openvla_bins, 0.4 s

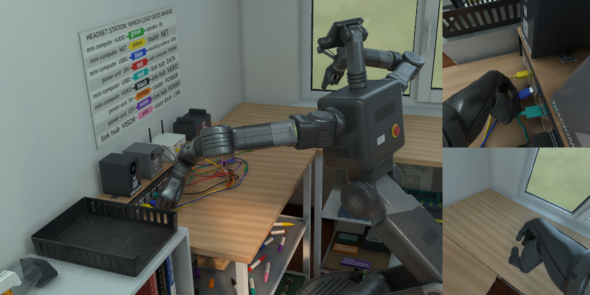R 439 -256 2244, -35 83 43, 20 -39 90, 6, tips 18 32 107, 18 63 107, 7 44 74, -10 40 66, -21 39 59. L -223 218 1868, -35 75 56, 25 -50 83, 0, tips 16 -38 107, 19 -52 109, 7 -45 63, -10 -43 56, -22 -42 51. Base. Camera 907, -6 -92 -38

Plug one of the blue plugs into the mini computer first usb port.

128 128 128 128 128 128 16 128 128 128 128 128 128 128 128 128 128 128 128 128 128 128 127 129 129 128 128 128 0 130 120 121 130 134 120 128 128 128 128 128 128 128 128 128 128 128 128
